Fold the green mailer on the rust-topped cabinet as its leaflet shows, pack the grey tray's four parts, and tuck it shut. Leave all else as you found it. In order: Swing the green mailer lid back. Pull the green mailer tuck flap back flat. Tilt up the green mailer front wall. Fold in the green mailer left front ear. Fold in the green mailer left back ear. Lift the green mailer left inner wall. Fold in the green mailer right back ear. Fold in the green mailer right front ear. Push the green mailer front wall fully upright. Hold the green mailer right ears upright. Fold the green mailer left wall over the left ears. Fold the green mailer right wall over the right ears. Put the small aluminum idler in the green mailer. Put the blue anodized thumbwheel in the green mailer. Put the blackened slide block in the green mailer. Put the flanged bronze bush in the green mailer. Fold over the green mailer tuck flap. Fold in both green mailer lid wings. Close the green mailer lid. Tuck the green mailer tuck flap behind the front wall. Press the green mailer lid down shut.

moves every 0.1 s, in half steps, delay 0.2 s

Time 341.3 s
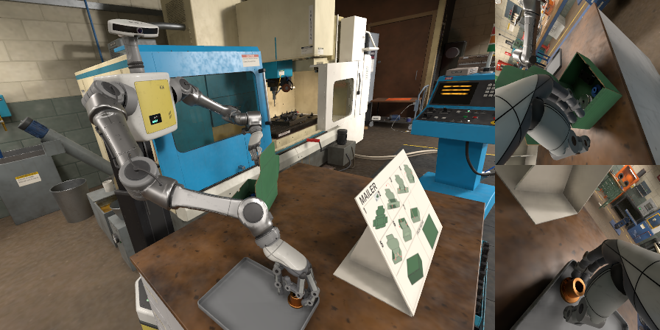C521 R516631358492598483587498451046t513520634i526582635m507582635r489544572e414562403 L506602525535593487536499593030t515473634i525426635m506426635r489425632e464557634

Rt501506500i500495500m500495500
Rt501505500i500495500m500494500
Rt501504500i500495500m500494500
Rt501504500i500495500m500495500
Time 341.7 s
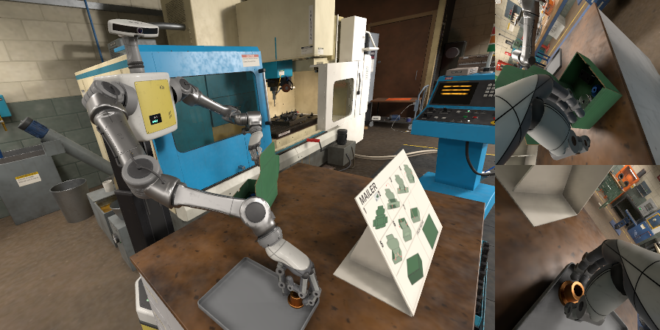C521 R517630357492598483587498452036t514525634i526577635m507578635r489544572e416561404 L506602525535593487536499593030t515473634i525426635m506426635r489425632e464557634

Rt501504500i500495500m500494500
Rt501504500i500494500m500494500
Rt501504500i500494500m500494500
Rt500506498i499497499m500497498r500500499
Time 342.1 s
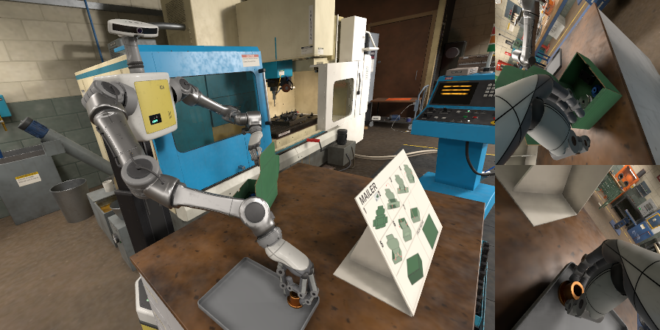C521 R517630357492598483587498451025t515530634i526571636m507571636r489544572e416561404 L506602525535593487536499593030t515473634i525426635m506426635r489425632e464557634

Rt502517494i498494497m500493496r500500497
Rt503527490i498489495m500489494
Rt503528490i498487496m499488495r500500497
Rt502526491m499487495r500500497
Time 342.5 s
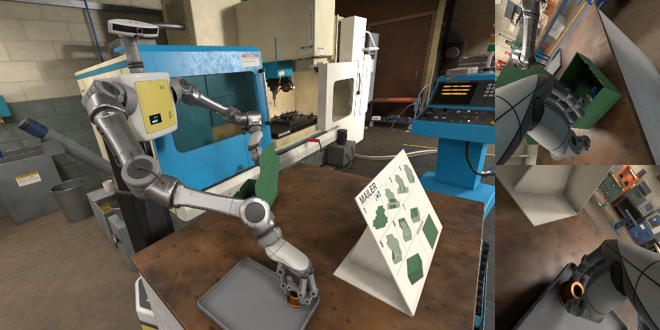C521 R517630357492598483587498451022t515532634i526569635m507570635r489544570e416561404 L506602525535593487536499593030t515473634i525426635m506426635r489425632e464557634

Rt502526491r500500497
Rt502526491i498486496r500500497
Rt502526491r500501497
R498490500t502526491r500501497
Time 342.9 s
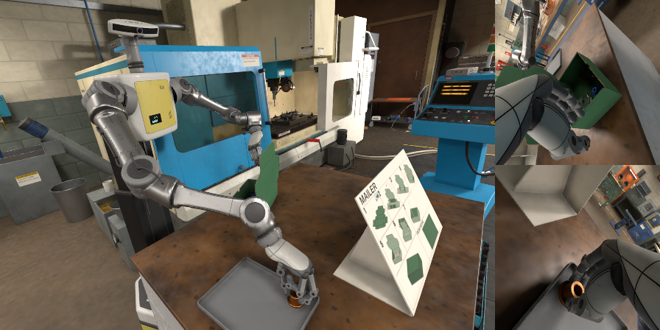C521 R517630357492598483587498451021t516532634i526569635m506569635r489544566e416561404 L506602525535593487536499593030t515473634i525426635m506426635r489425632e464557634

R498482500t502526490r500501497
R498472502t502526490e502486490
R496464502t502526490r500501498e498484484
R496448502t502526490
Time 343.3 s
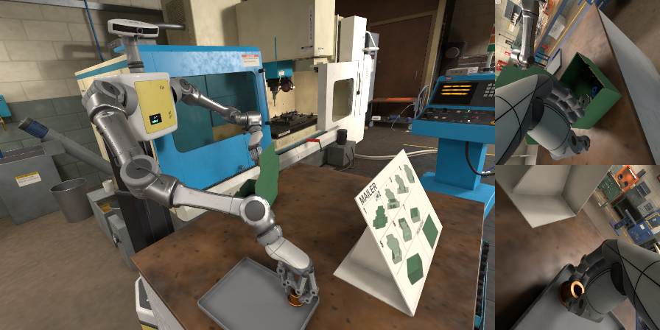C521 R517628357492598483587498451021t516532634i526569635m506569635r489545562e416561403 L506602525535593487536499593030t515473634i525426635m506426635r489425632e464557634

R496440502t502525491i497486495r500501499
R498456502t502525491
Rt502525491
Rt501526490
